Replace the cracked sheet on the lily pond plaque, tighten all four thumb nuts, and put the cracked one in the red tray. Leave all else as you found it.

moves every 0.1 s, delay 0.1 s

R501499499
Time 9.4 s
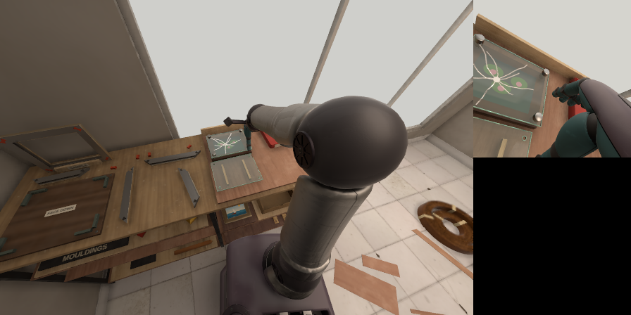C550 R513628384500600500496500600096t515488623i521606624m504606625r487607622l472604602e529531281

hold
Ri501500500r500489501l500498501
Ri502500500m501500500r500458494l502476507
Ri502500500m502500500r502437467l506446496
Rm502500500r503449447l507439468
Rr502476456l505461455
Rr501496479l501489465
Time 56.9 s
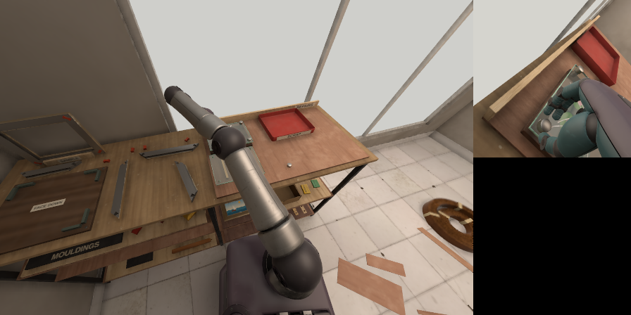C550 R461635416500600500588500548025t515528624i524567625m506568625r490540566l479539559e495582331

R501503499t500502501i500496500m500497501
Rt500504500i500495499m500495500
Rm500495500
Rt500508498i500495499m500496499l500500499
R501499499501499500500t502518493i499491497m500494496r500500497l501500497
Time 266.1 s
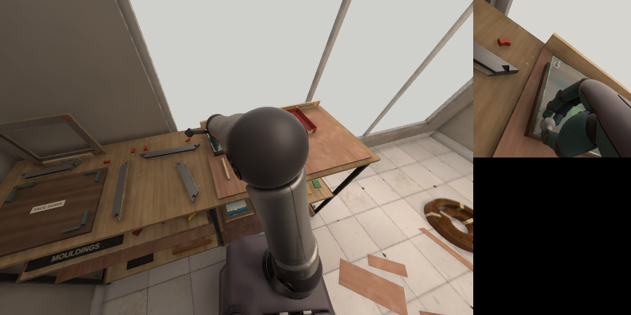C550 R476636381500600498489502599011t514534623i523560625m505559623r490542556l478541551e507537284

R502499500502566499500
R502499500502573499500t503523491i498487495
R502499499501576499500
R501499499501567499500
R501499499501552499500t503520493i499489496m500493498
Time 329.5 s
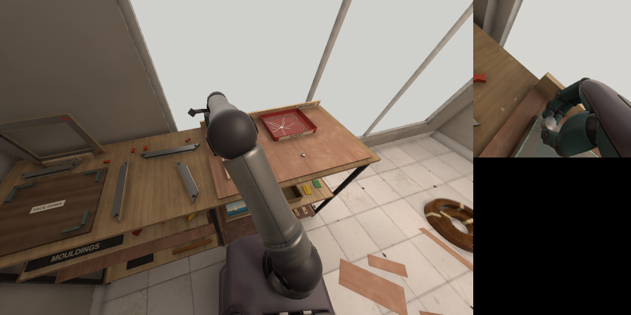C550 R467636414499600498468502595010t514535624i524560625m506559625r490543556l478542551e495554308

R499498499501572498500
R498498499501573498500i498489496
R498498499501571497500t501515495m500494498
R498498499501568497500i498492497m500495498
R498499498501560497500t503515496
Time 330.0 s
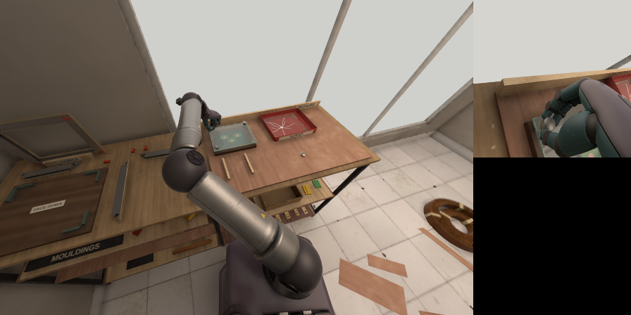C550 R467636414498600499557502582010t514533624i524559625m506558625r490543556l478542551e471576303

R498499497500549498500t504513497i498493498m500495498
R499499496500534498500t502506499i499496499m500497499
R500499496499520499500t500499500i500499500m500499500
R500498496499506500500t499497500i500501500m500501500
R500495496499492500500t500495499i500503499m500504499
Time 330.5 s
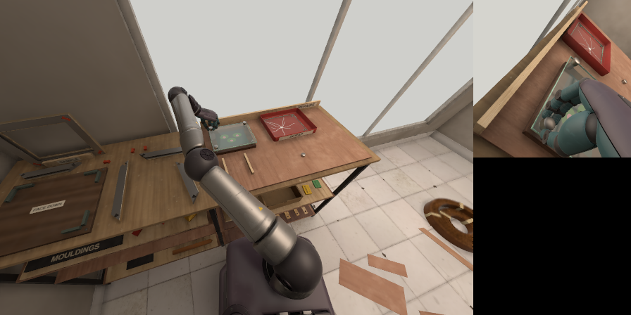C550 R466636414500600501594500534012t514533624i525560625m506559626r490543556l478542551e476592320

R500494497499476500500t500490499i500509499m500512499r500499502l500499501e480482467
R501494497500460500500t501492500i499511499m500513499r501497503l500500503
R502496497500447500500i499510500m500509500r500498506l500499503
R503497498500438500500i499503501m500502501r500499504l501498506
R503499497501431499500i500499501m500498500r500500503
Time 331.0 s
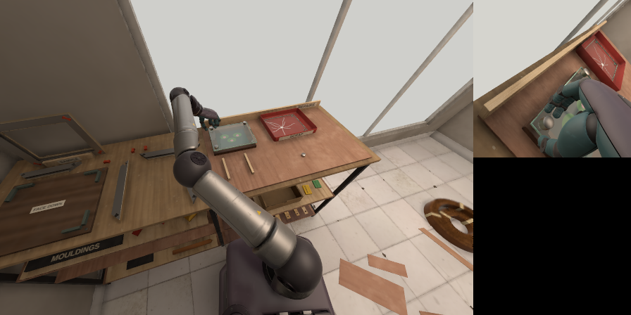C550 R466634414499600499580501561034t514523624i524572624m506573625r490540559l478541553e471584310

R503500498501428499500m500498500r500500502l500500503
R502501497501427500500i500498500r500500502l500500502
R502501498501428500500r500500502
R501499498502429500500r500500502e580453529
R500497499503430501500r500500502
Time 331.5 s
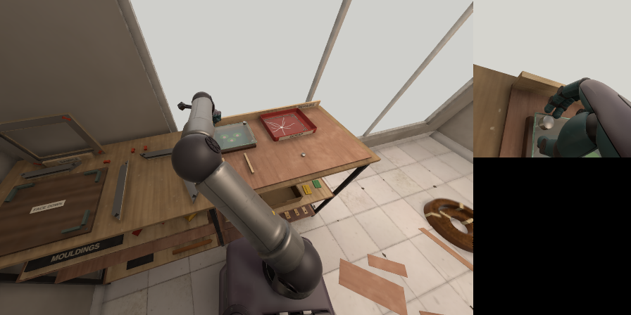C550 R467635414500600497501503600033t515523624i524571625m506571625r490540564l478540559e483560303

R499494499503429502500r500500502l501499501
R500494500502428502500
R500493501502426503500e554523554
R501495501501426503500
R501496501501427503500
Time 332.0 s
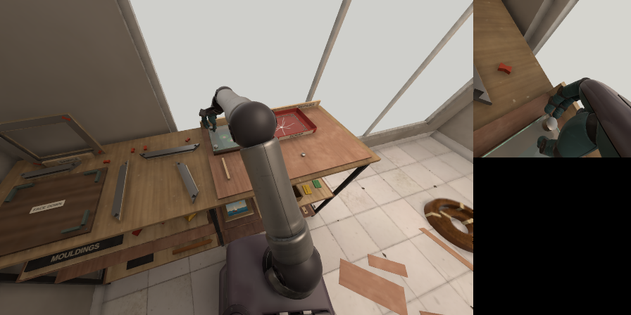C550 R466635414502600498421503561033t515523624i524571625m506571625r490540566l479539560e510555319

R503499500500435503500t500511500i500489500m500489500
R504501500500448502500t501506499i500497499m500497499r500500499l500500499
R505503499500464502500t500503500i500496500m500497500r500501500
R504502499500479501500t500502500i500498500m500499500r500501500
Rt501512497i499492499m499492498r500500499l500501499
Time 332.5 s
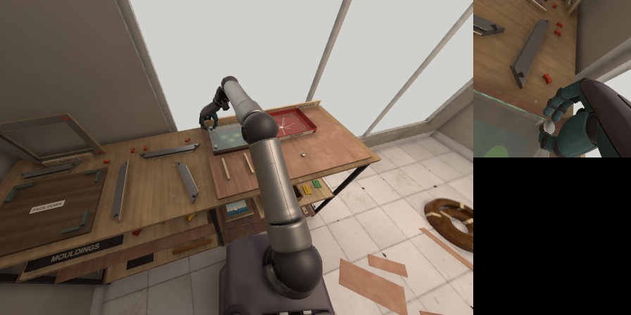C550 R466634414501600500401501486022t515528624i524565625m507566625r490540566l479539559e517575337

Rt502523492i498487496m499488495r500500497l501500497
Rt503526490i498487495m499487495l501500497
Rt502523491r500500497l501500497
Rt502519493i499492497m500489496r500500497l500500498
R500499498500504500500t501514495i499495499m500492497l500500498
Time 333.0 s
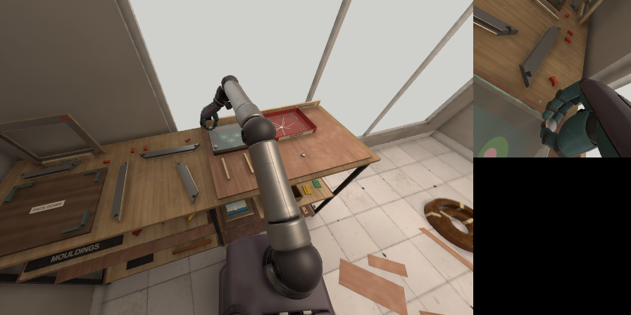C550 R467635414500600500403500477010t516534623i523558624m506562624r490540563l479539556e517579339

R500499498500512500500r500500497l500500498
R500499498500526500500t501516494i499494498m500491496l500501498
R500500498500544500500t501515495i499495498m500492497r500501497l500501498
R500500498500558500500t501519493i499493497m500490496e492438453
R501500498501568500500t502522491i498492497m500489495r500501498l500501499
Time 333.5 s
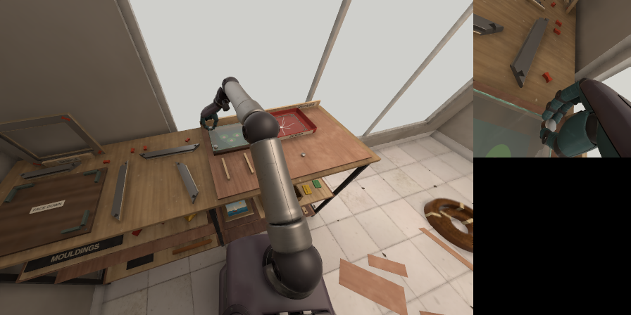C550 R466635414501600499400501498011t516534623i524558624m506561624r490541559l479540553e517570334

R501500498501572500500t502524490l500501499
R502500498501573500500m499489495r499501499
R502500498501572500500t502523491m499488495r499501499l500501499e439486446
R502500498501571500500t503522491m499487494
R502500498501570500500
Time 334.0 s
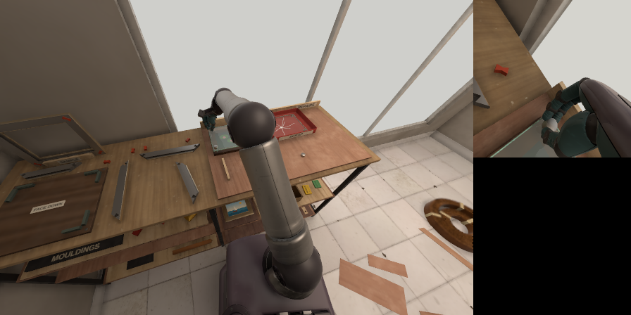C550 R466635414501600498437502578010t514535623i523558624m506563625r490542557l478541551e506553315

R502499499502570500500t503520492i499491496m499485493r500501499
R502498499502571499500
R502498499502573498500
R501497499502574498500e449574507
R501497499502571497500t501518493i497488496
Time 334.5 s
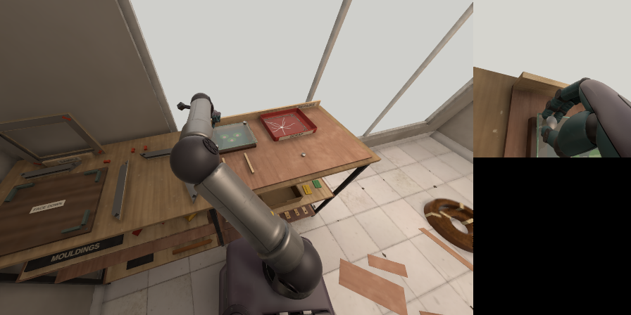C550 R466635414498600498524503597009t516537622i524560624m505562625r490543556l478542551e477566301

R500497498501567498500
R500498498501558498500
R501499498501547498500
R502499497500534499500t501510496i499495498m501493497
R502498497500520499500t501500500i500501500m500499500
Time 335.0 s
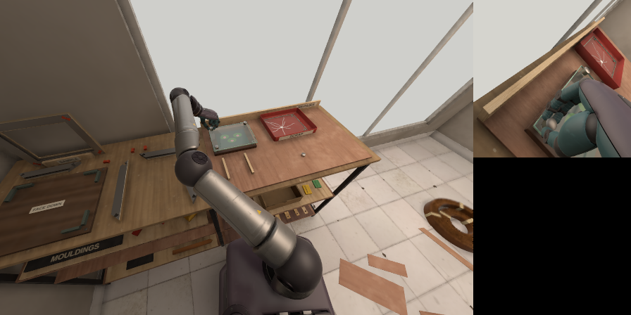C550 R466635414499600500588501547010t515536623i524558624m505562625r490543556l478542551e473589315

R502497497500506500500t501498500i500503500m500502500
R502496497500492500500t501496500i500504500m499504500
R501496498500476500500t500491500i500508500m500508499r500499502l500499501
R501496498500460500500t500490501i500510500m501507500r500497503l501497503
R502497498500448500500m501503500r500498506l500499504e479459445
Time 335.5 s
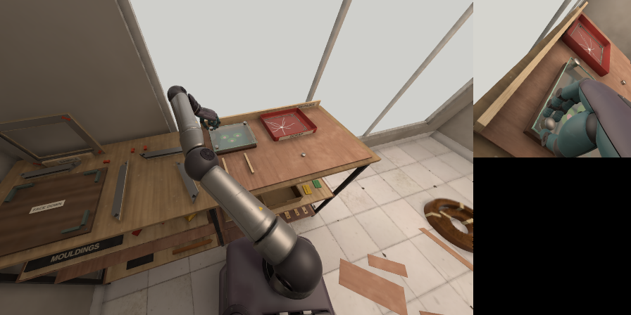C550 R466634414500600500592500540020t515531623i524564625m505567625r490543556l478542551e475590318

R503498497500438500500i500503501r500499504l500499503
R503499497500431500500l500501504
R503500497501428500500r500500502l501499504
R503501498501427500500r500500502l501499504
R502500498502429500500r500500502
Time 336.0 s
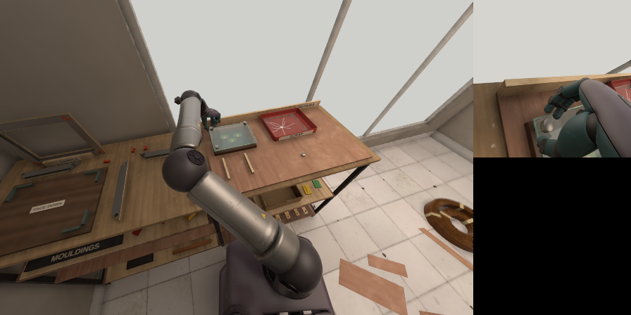C550 R466634414499600498537503593033t515523624i524571626m506570625r490540562l478540557e474570301

R501498498502430501500r500500502e579452529
R500496499503430501500r500500502
R500494500503429502500r500500502
R500494501502428503500
R501493501502426503500e555522554
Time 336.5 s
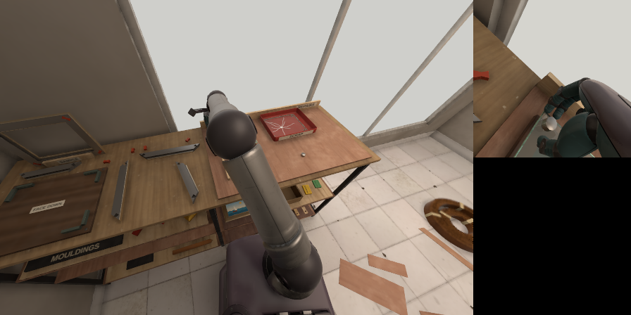C550 R467635413502600497449503586033t515523624i524571626m506570625r490540565l479539559e501553311

R502494501501426503500
R502496501501427503500
R503499501500436503500t500511501i500489500m501490501
R504501501500448503500
R505502500500464502500t500507500i499493499m500495500
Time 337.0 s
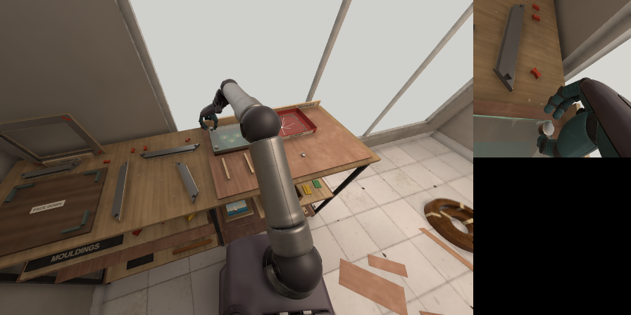C550 R465634414502600500400502509029t515525624i524569626m506568625r490540566l479539559e516567331

Rt500503499i499498499m500499499
R503501498t500510496i499496498m499497497r500500499l500501499
Rt501519493i499491497m499491496r500500497l501500497
Rt502527489i498487496m499488495
Rt502524490m500490496r500500497l501501497
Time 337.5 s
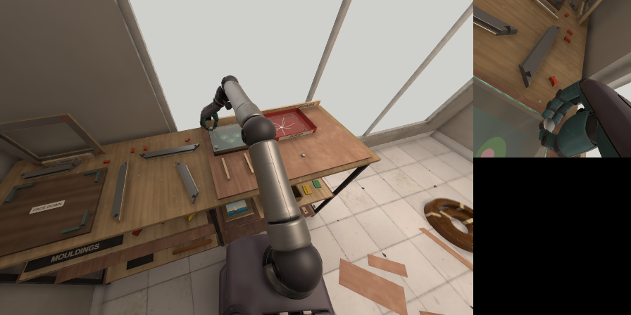C550 R467635414500600500402500478012t516533624i523560625m506560624r490540565l479539558e517579339

Rt502524491i498487496m500490496r500500497l501500497
R500500499500504500500i498487495l500500498
R500500499500512500500r500500497l500500498
R500500499500526500500t503525490l500500498
R500500498500543500500
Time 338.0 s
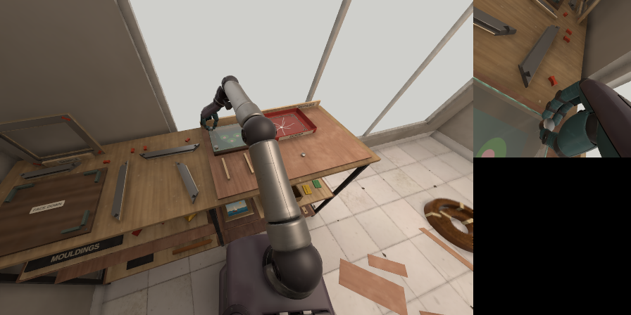C550 R467635414500600500402500481011t516533624i524559625m506559624r490540560l479539554e517577338

R500500498500558500500t503524491i498489496m500491496r500501498l500501498e491439453
R500500498500568500500
R500500498501572500500t503523491i498490496m500492496r500501498
R501501498501573500500t503522492i498491497m499493497r500501499l500501499
R501501498501573500500t504520493i498493497e439485445
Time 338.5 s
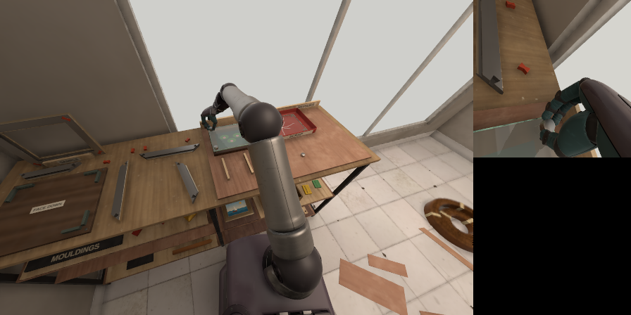C550 R466635414501600499413502549011t515532624i524558624m506559624r490541557l478540552e513557323

R501501498501571500500t505519493r499501499l500501499
R500500498502570500500i498492497r499501499
R500499498502570500500t505522492i498489496m500490496
R499499499502571499500t504524491i498487495m500489495r500501500e418558470
R499498499502573499500
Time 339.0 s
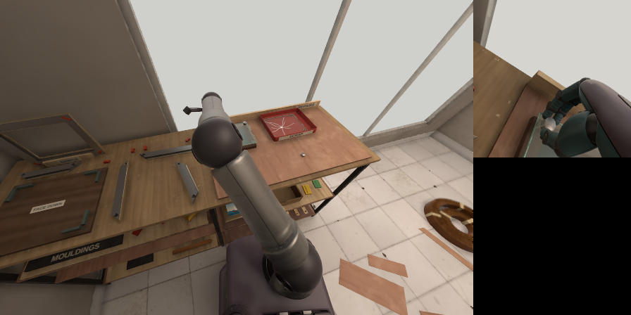C550 R467635414500600498487502599011t515534623i523559625m505560624r490542556l478542551e488558305

R498498499502574498500
R498499499502571498500
R498499499502567498500
R499499499501558498500
R499500498501548498500
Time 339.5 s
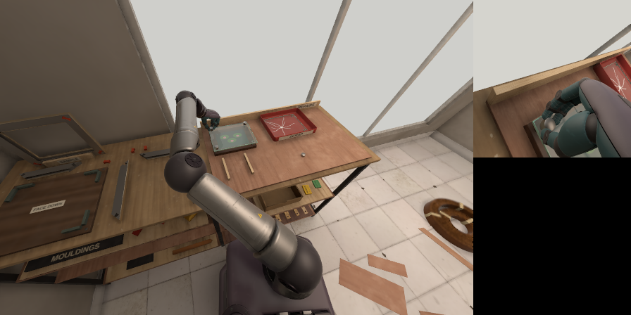C550 R466635414499600499572502570010t514534623i524559625m505560624r490543556l478542551e470582307

R500499498500534499500t503512496i499493498m500494497
R501499497500521499500t500499500i500499500m500499500
R501498498500506500500t500497500i500502500m500502500
R501497497500492500500t500496500i499504500m500504500
R501496498500476500500t501491500i500509500m500509500r500499502l500499501
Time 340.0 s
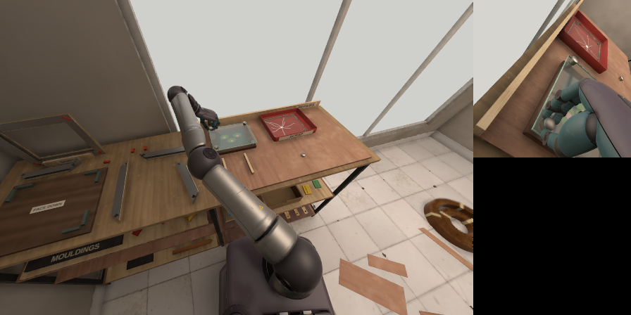C550 R466635414500600500595500532014t514532624i524560625m505562625r490543556l478542551e477593322

R501495497500461500500i499510500m501510500r500498504l501498505e474469450
R502496498500448500500t501494501i500508500m501506501r500499503l500499504e479460445
R503497498500438500500i500503500r500499506l501498504e492450448
R504499498501431500500m500499500l501499504
R504500498501428500500i500499500m500499500r500499505l501499504
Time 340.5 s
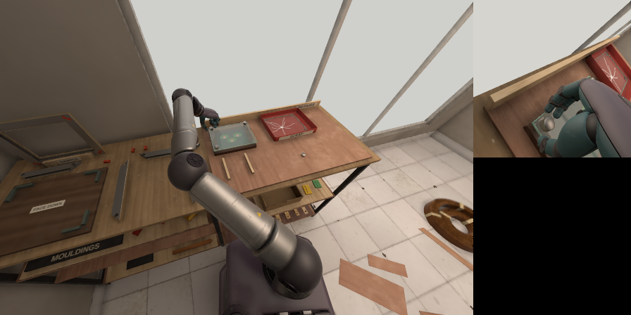C550 R466634414499600499568502573034t515523624i524572625m506572625r490541561l478540555e470581306

R503501497501428500500r500500502
R503500498502429500500r500500502
R501498498502430501500l500500501
R501496499503430501500e582468538
R500494500503429502500
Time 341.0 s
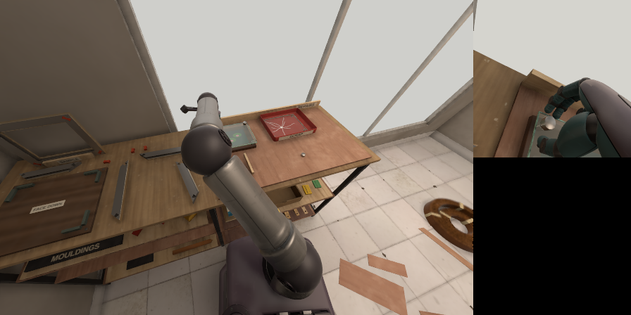C550 R467636414501600497482503598033t515523625i524571625m506570625r490540566l479539559e489557305

R501493501503428502500
R501493501502426503500
R502494502501427503500
R503496502500428503500
R504498502500436503500t500511500i500489500m500489500
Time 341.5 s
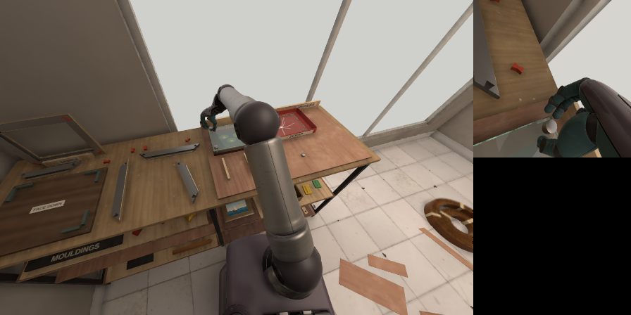C550 R466635413502600499410502544033t515523625i524571625m506571625r490540566l479539559e513558323

R506501501500448502500t501507499i500497500m500497499r500500499
R506502500500464502500t500504500i500497500m500496500r500499500
Rt500504499i500498500m500498500
Rt500513496i499492498m500492498r500500499l500501498
Rt502523492i498487496m500488495r500500497l501500497
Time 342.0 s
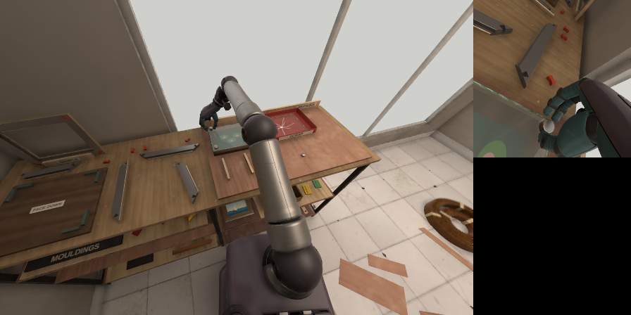C550 R466635414500600500402500480021t515529624i524565625m506565625r490540566l479539559e517578338

R502499498t502526490i498488496m500488495l501501497
Rr500500497l501501497
Ri499489496m499489495r500500497
Rr500500497l500500498
R501499498500504500500r500500497l500500498
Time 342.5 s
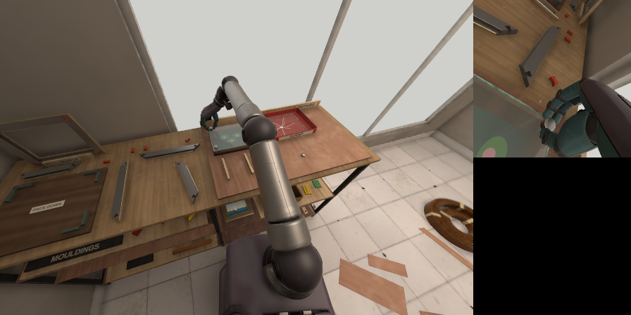C550 R467635414500600500403500478011t516534623i523560624m506560624r490540562l479540555e517579339

R500499499500512500500t502524490i498491497l500500498e498483491
R500499499500526500500r500501497l500501498
R500499499500543500500
R500499498500558500500
R500499498500568500500r500501499l500501499
